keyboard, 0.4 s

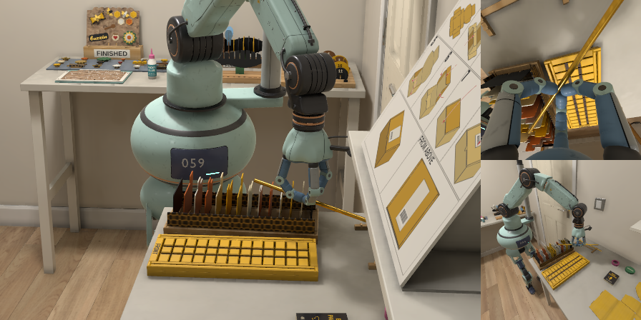R 129 572 1390, 0 100 0, -74 0 -67, 4, tips 0 -14 132, 7 5 133, -7 5 133. Base. Camera 689, 0 33 94, 100 -1 0

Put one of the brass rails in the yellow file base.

> a92 f4 s28 q30 x4
